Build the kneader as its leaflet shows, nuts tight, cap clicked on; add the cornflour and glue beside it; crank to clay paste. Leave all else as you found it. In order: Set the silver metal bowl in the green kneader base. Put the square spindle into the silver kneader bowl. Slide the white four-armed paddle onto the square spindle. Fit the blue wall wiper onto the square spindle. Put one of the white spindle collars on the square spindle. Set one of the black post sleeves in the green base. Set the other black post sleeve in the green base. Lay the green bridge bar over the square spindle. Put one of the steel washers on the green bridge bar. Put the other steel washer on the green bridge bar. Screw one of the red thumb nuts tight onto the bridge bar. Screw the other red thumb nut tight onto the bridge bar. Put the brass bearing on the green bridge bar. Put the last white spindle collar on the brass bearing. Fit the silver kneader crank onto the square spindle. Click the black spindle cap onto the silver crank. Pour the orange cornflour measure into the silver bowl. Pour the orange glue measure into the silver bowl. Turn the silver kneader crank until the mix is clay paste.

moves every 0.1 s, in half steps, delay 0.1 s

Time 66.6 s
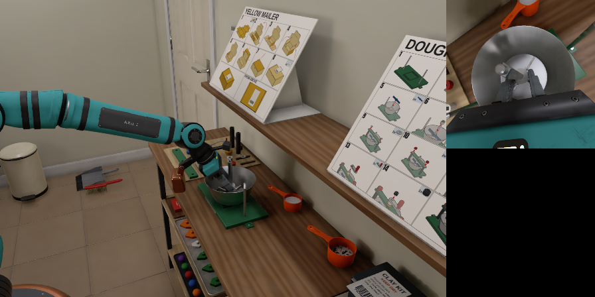C526 R504667505555584505506502400031

hold
R498498498
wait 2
R490484499
R480470498
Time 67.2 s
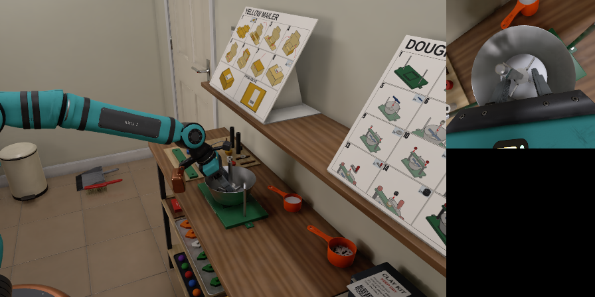C526 R504667505555584505506502400046

R464448502500502500500
R451434509496504502491
R436432528490512505500
R429440553483518508500
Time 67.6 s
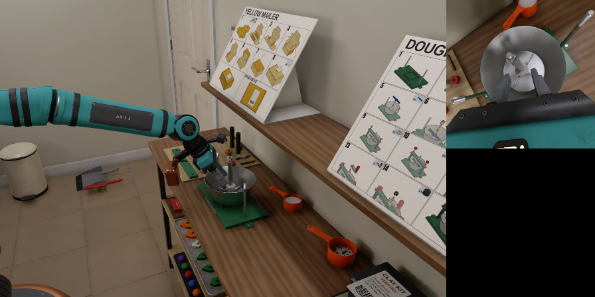C526 R497658507554584502504500400037

R425456580481526510500
R429470597483534512500
R436492611491540509500
R445508620499544508500
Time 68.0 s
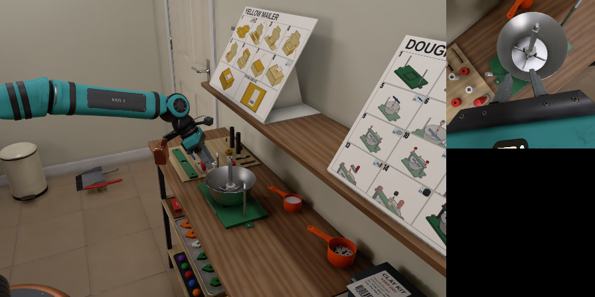C526 R485652521548587486487491401037

R452522625503546506500
R454528627504548504500
R456532627506548501500
R456532627506548499500
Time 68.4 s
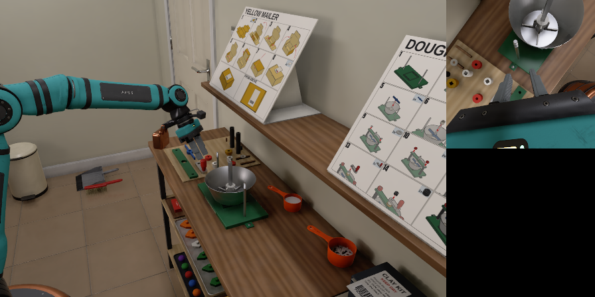C526 R477656542541588475461492408037

R458530627506548499500
R458530627506548499500
R458530627504548498500
R458530625504548498500
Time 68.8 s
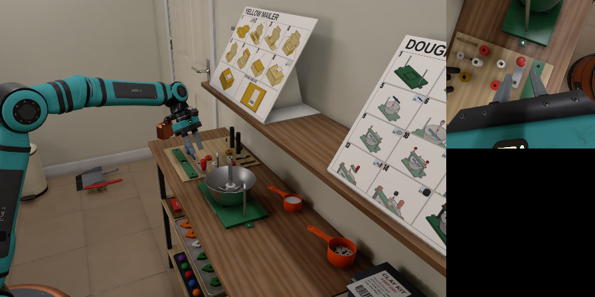C526 R470661563533589467437495422037

R456528627504548496500
R458528625503548494500
R461524614501544494500
R466522602501538494500
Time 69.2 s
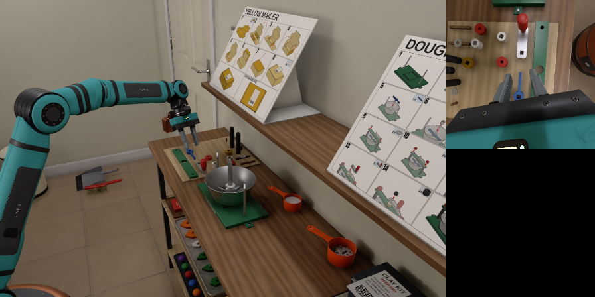C526 R463666584526588460418498442037

R473516577500530496500
R481510554500522496500
R489504529
R493500513
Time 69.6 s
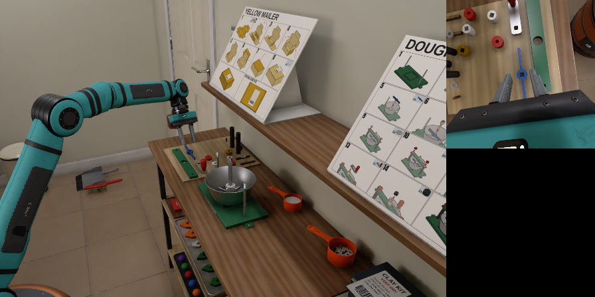C526 R459669595522587457411500455037

hold
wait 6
R500496496
hold
hold
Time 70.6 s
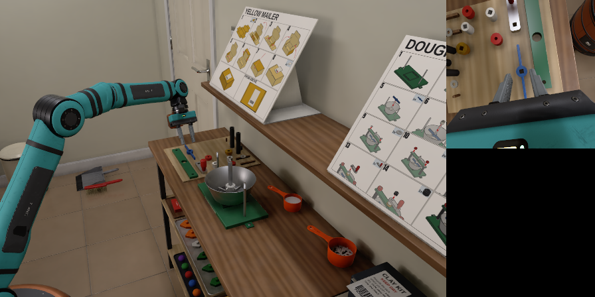C526 R459669595522587457411500455037

R500508498
R500520496
R503536490500498500500
R506542483
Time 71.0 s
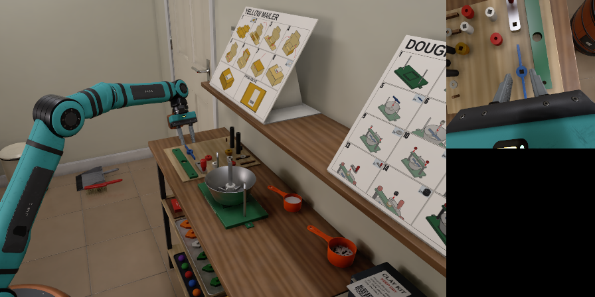C526 R459671595522587456411500455037

R508538481
R506528483
R503514490
R499504494
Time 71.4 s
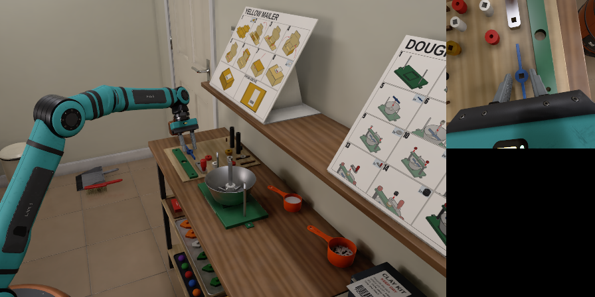C526 R460678592522587457411500455037

hold
hold
R500498498502500500463
hold
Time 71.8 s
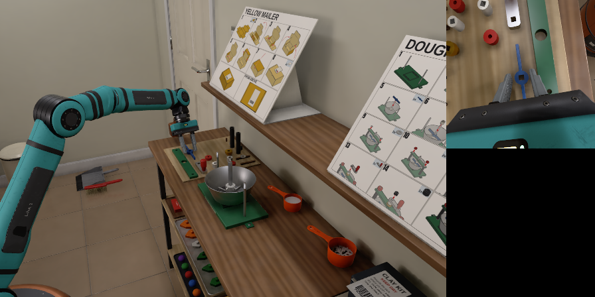C526 R460678592522587457411500455027

hold
R498496498500500500500
hold
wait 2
R499484494
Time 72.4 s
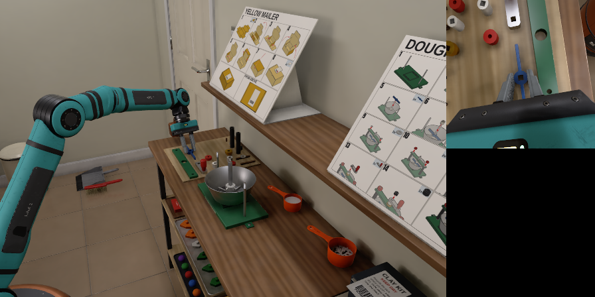C526 R460678592522588457411500455027

R501470488
R507454465500496500500
R514446440500492500500
R525438411500488500500
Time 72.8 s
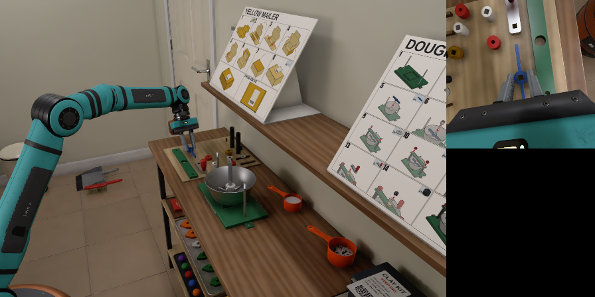C526 R461673588523588457412500453027

R534430392500486500500
R538426380500484500500
R538424376500484500500
R538426376500484500500
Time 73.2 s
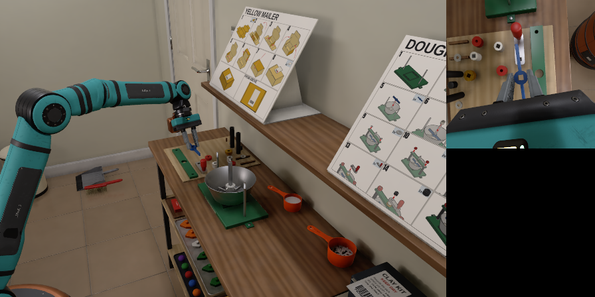C526 R468662570526588460416500445027

R540426376500484498500
R542426375500484498500
R544426375500482498500
R542428375500482500500
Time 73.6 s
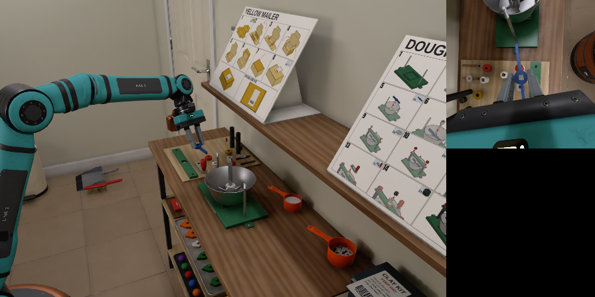C526 R475650550530588462422500438027

R544430377500482500500
R548434375500484500500
R556442376500484500500
R566454375500482498500
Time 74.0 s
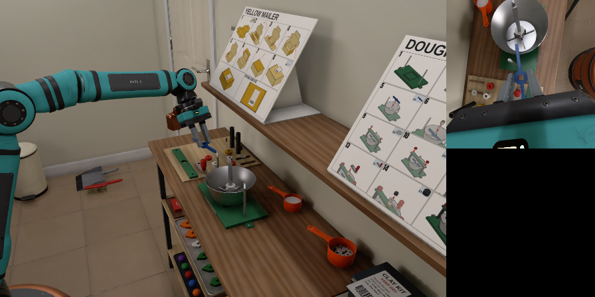C526 R483640530533588466429500430027

R575468380500482498500
R581484388500482498500
R583496399500484500500
R571506421498488500500
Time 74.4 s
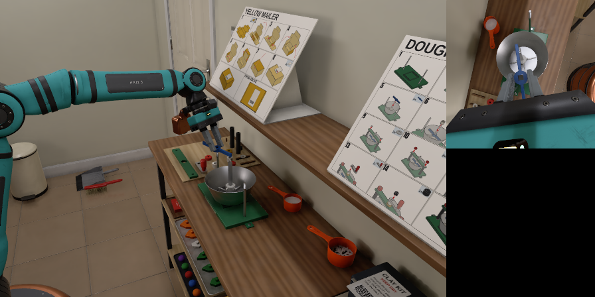C526 R497636511537588470436500423027

R555508444498490498500
R531504469
hold
hold
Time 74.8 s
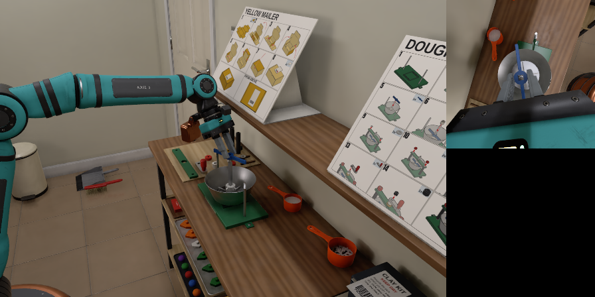C526 R504638505539587471440500420027

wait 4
R498500498
R498504498502498502500
R498508500
R500510500
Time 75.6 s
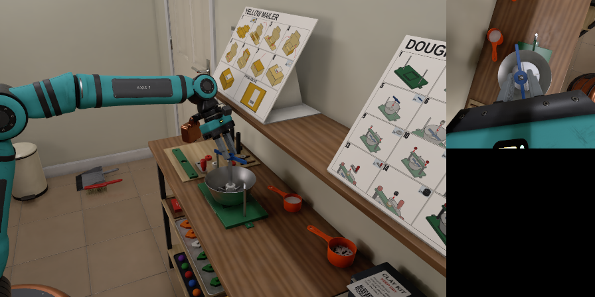C526 R504638504539588471440500420027

R500510500
R498510498
R498510498
R498510498
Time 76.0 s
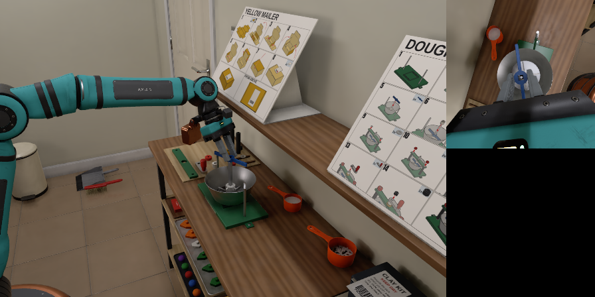C526 R504640505538588472440500420027

R498510498
R498510498
R498508498
hold
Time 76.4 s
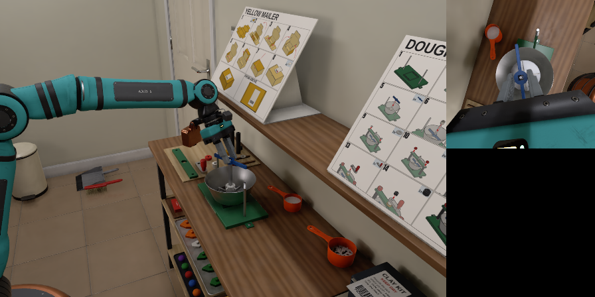C526 R504643505538588472440500420027

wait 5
R498498498
hold
hold
R498510498
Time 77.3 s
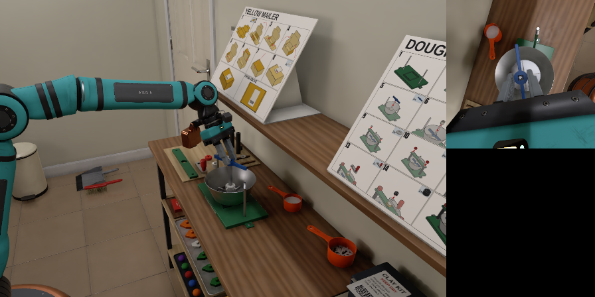C526 R504643505538588472440500420027

R498526498
R500548498
R500562498498500498500
R500572498
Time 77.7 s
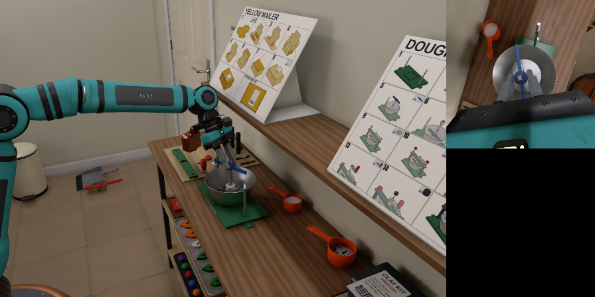C526 R504650505539588471440500420027

R498574500
R498562498
R498546498
R498530498
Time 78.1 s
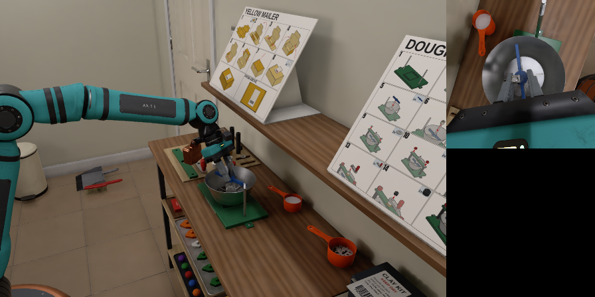C526 R504661505539587471440500420027

R498520498
hold
hold
hold
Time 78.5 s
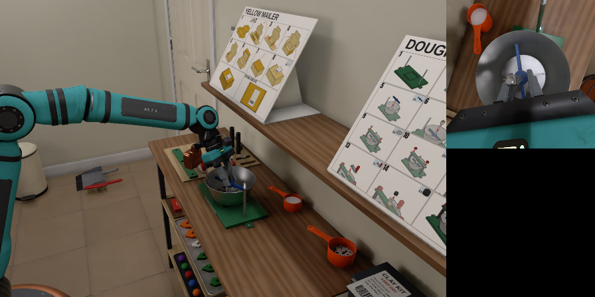C526 R504664505539587471440500420027

hold
R500498498500500500517
hold
hold
hold
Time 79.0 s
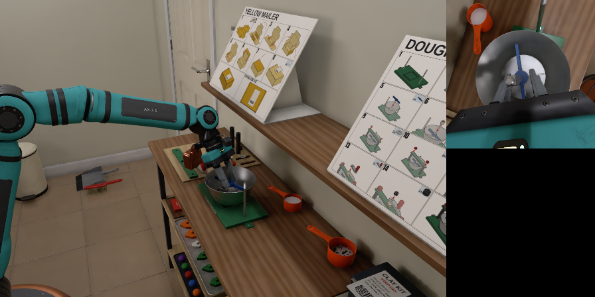C526 R504664505539587471440500420044

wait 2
R492484503
R485468510
R470446519502496502500
R457434530504492504497
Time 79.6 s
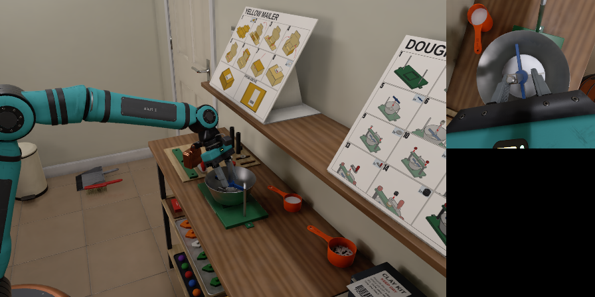C526 R503661506539587471440500420044

R438436542511482509500
R423444554517472514500
R416460563520462516500
R422472568519458514500
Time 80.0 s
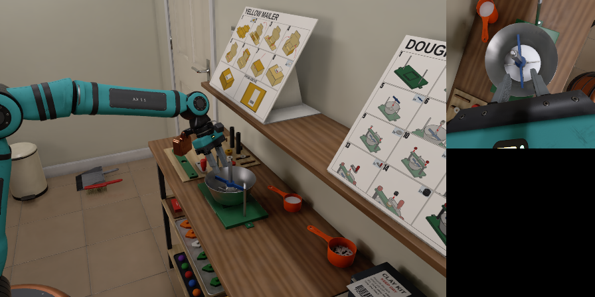C526 R493652513537591480449502414041

R444488566513460509500
R467498555509468505500
R484506540504478502500
R493508529502484500500
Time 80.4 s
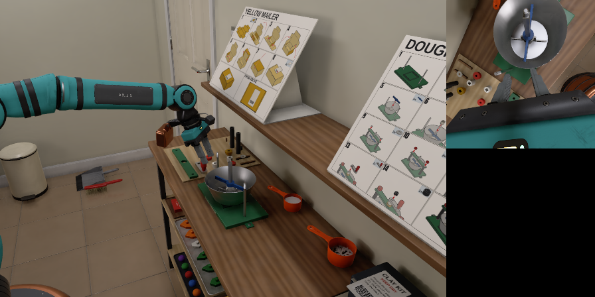C526 R484650523535594494469506405041

R495510535500482496500
R499516548499476494500
R503530574497466492500
R505542594497456490500
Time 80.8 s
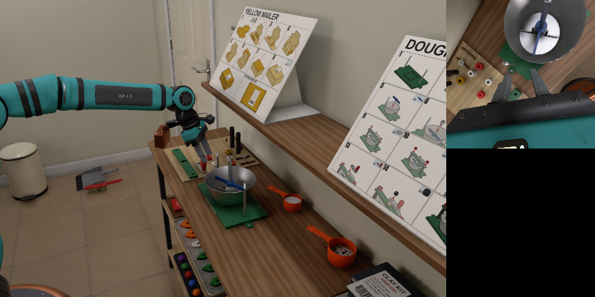C526 R483652530537593498480506402041

R509552612495450486500
R510556618494448484500
R509554614494452484500
R508548600497456486500
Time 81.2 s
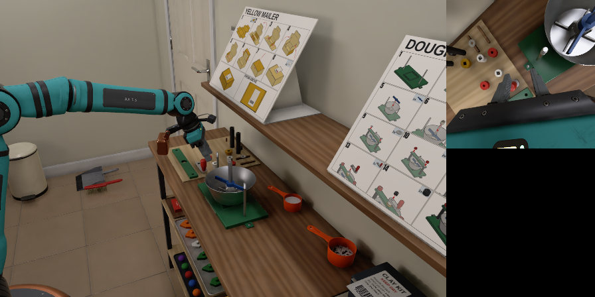C526 R485661548543590506508503400041

R504536578497466488500
R503524554499476492500
R501512530
R501504512500494498500
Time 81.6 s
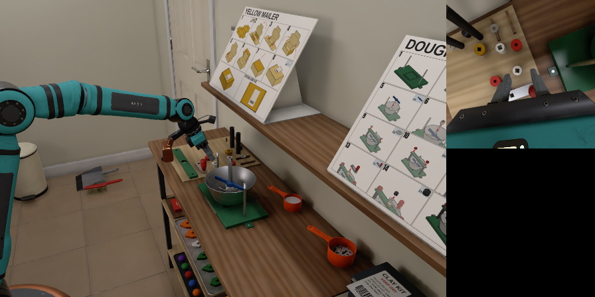C526 R485668561547588513526500404041

hold
R498496498
hold
hold
hold
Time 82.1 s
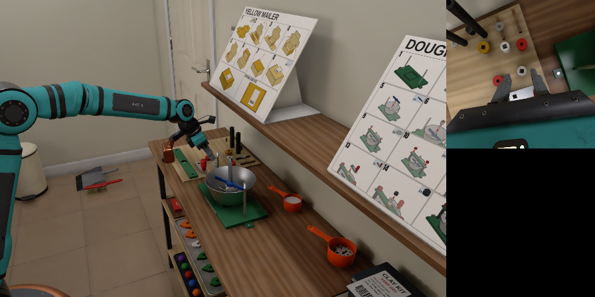C526 R485668562547587513528500404041

R504510498
R508524499
R512540501
R514546501
R514542501
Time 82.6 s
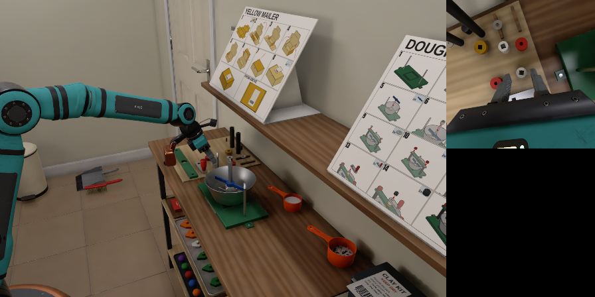C526 R487674562547587513528500404041

R512532501
R508518499
hold
hold
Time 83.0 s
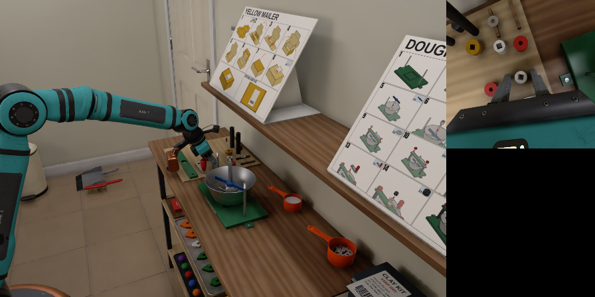C526 R489678562547587513528500404041

hold
R498496498500498500460
hold
hold
hold
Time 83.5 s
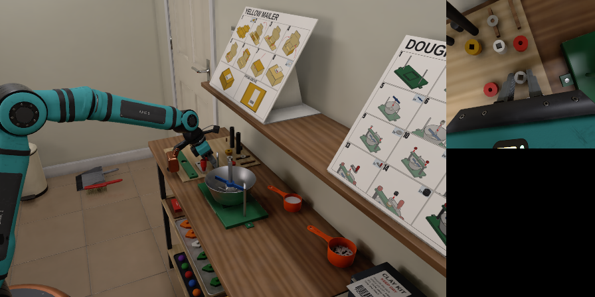C526 R489678562547587514528500404023

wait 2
R500482496500502500500
R497462490502504500500
R495436470502510500500
R493416448502516500500
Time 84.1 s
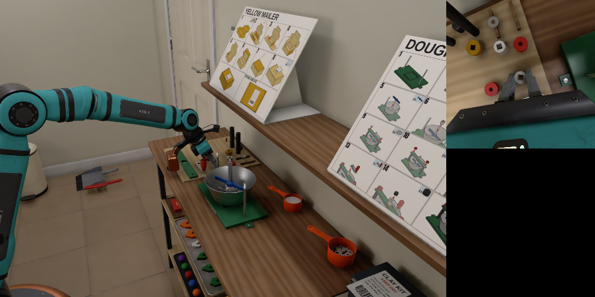C526 R489675562547587513527500404023

R491398427500524500500
R489388413500528500500
R492382402498532500500
R496384398498532500500
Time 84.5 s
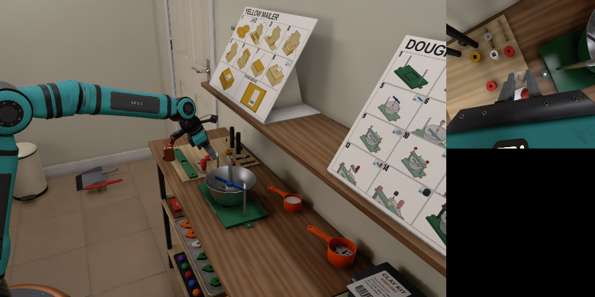C526 R488659550548587508515501401023

R506396397498532500500
R514414400500532500500
R518438416500526500500
R518460436500520500500
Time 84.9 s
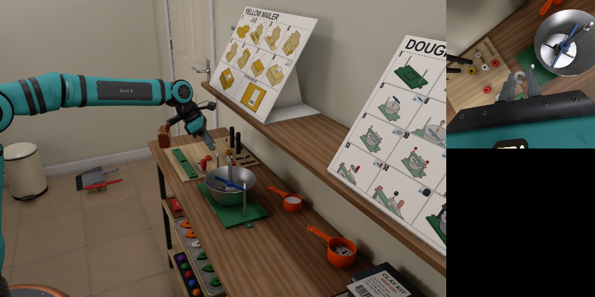C526 R489643534548588499497501400023

R516474454500514498500
R516482458500512500500
R525480443500518500500
R536478420500524500500
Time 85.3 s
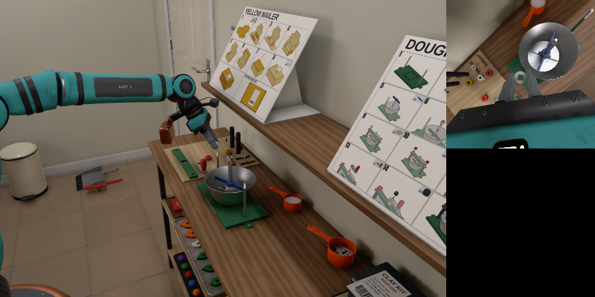C526 R492639526548588495488501401023

R549484401498532500500
R554492396498536498500
R550498411498532498500
R538502434500524498500
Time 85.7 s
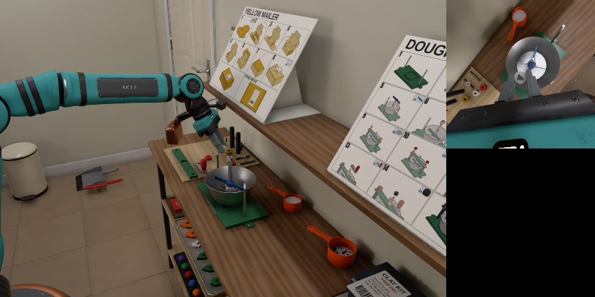C526 R500637511546588486471500404023

R520500462500514500500
R508500481
hold
hold
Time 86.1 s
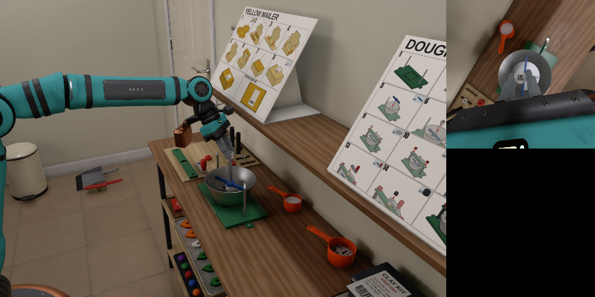C526 R504637505545588482463500407023

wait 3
R498500498
R498504498
R498508500
R498510500
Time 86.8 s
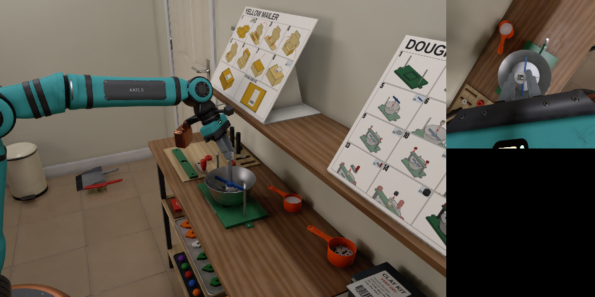C526 R504638505545588482463500407023

R498510500498500500500
R498510498
R498510498
R498512498
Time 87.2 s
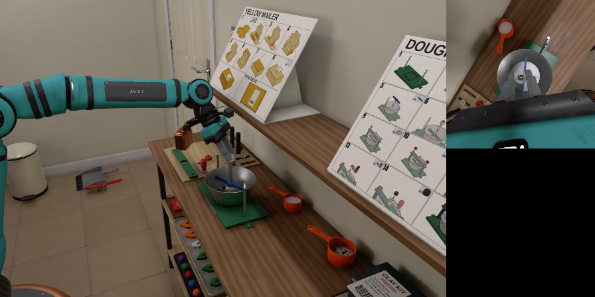C526 R504640505545587481463499407023

R498512498
R498512498
R498508498
hold
